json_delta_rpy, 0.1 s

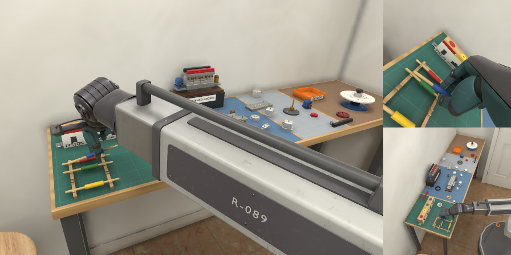R 586 404 72, 8 -6 -100, 94 35 5, 8, tips 16 37 121, 23 60 122, 6 59 123, -8 29 68, -16 30 59. Base. Camera -29 282 475, 86 -18 -48, -18 -98 4

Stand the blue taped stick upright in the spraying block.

{"arm": {"position": {"x": 9.6, "y": -3.6, "z": 3.7}, "rotation": {"roll": -3.0, "pitch": -2.1, "yaw": 1.8}, "grip": 0.00, "ring": {"ring_x": 0.1, "ring_y": 0.7, "ring_z": -1.1}, "little": {"little_x": -0.5, "little_y": 0.7, "little_z": -1.7}}}
